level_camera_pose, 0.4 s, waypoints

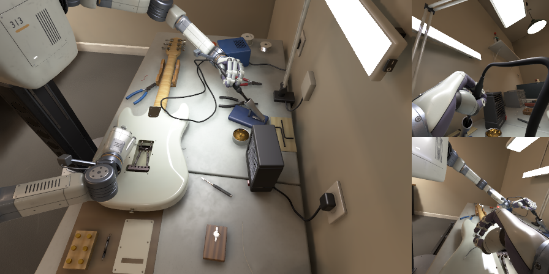R -295 607 466, -32 72 61, 37 -50 78, 8, tips 15 34 124, 24 57 126, 6 57 125, -10 43 55, -22 42 51. L 82 549 668, 2 31 -95, -45 85 27, 0, tips 16 -41 122, 22 -48 124, 7 -45 122, -13 -57 120, -28 -47 108. Base. Camera 716, 0 79 61, 100 0 0
R426652366468572561537450578008t500500500i500500500m500500500r500500500l500500500 L520637417502531405455585527000t500500500i500500500m500500500r500500500l500500500 B500500500

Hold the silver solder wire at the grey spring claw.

R426652366469572562537450578000t501512496i499495498m500494498l501500500 L522639416502531405455585527000t502464480i496526484m498507495r501506497l500502499
